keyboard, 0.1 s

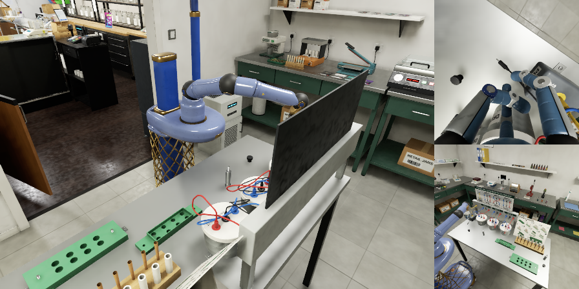R 357 703 1171, -10 99 10, 73 14 -66, 26, tips 0 29 102, 15 9 146, -15 9 146. Base. Camera 794, 1 51 86, 100 -2 0

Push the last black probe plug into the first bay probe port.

> a2 f5 w1
